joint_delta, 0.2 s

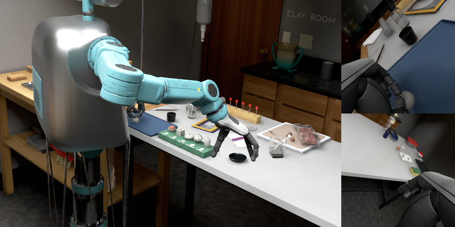R joints 77 108 -92 127 53 -52 58, 323 -504 222, 0 1 -100, 91 -42 0, 96, tips 15 -12 123, 21 106 124, 4 106 125. L joints 25 73 -73 119 4 -58 98, 330 364 17, 0 0 -100, -94 -34 0, 0, tips 17 -35 106, 19 -54 108, 7 -44 73. Torso joints 570. Base. Camera -394 -1588 829, 39 85 -35, 91 -41 4

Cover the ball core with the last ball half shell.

L502504502507505496497501t500497499i500502499m500500497 B500500500
